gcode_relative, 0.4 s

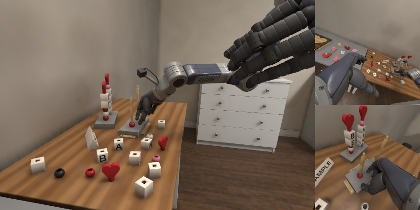R 587 -305 57, 40 8 -91, 14 -99 -3, 23, tips 15 21 124, 15 74 126, 7 44 74, -10 40 66, -22 39 60. L 445 160 320, 8 -80 -59, -99 -15 6, 96, tips 15 12 123, 21 -106 124, 4 -106 125, -13 -107 122, -28 -104 102. Base. Camera 643 400 321, -17 -94 -28, -98 17 2

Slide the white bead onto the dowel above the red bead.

T1 G91 G1 X-28.9 Y51.1 Z-1.3 A-1.3 B0.1 C-10.3 S22.6
T2 G91 G1 X0.0 Y0.3 Z0.0
